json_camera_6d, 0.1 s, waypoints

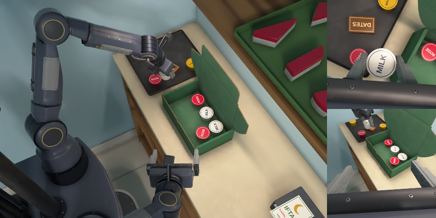R 35 131 984, 14 -47 87, 98 -3 -17, 110. L 11 -149 1340, 29 25 93, 75 54 -38, 52. Base. Camera 1194, -6 -52 -85
{"right": {"position": [0.035, 0.131, 0.984], "rotation": [-0.107, -0.881, -0.460, 0.985, -0.031, -0.170], "gripper": 0.110}, "left": {"position": [0.011, -0.149, 1.340], "rotation": [0.595, -0.803, 0.031, 0.751, 0.542, -0.376], "gripper": 0.052}, "base": [0.000, 0.000, 0.000]}

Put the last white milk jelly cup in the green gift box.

{"right": {"position": [0.034, 0.131, 0.984], "rotation": [-0.108, -0.881, -0.461, 0.985, -0.032, -0.171], "gripper": 0.110}, "left": {"position": [0.069, -0.078, 1.305], "rotation": [0.647, -0.763, 0.003, 0.696, 0.589, -0.410], "gripper": 0.050}, "base": [0.000, 0.000, 0.000]}
